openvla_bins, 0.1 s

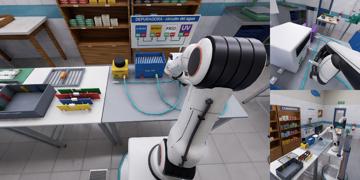R 352 -84 878, -1 25 97, 100 -1 1, 4, tips 24 48 154, 26 82 156, 9 64 89, -15 60 80, -31 60 72. Base. Head -2 52. Camera 688, 0 -62 -79

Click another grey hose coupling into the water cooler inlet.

126 127 131 126 126 127 0 128 128 128 128 128 128 128 128 128 128 128 128 128 128 128 128 128 128 128 128
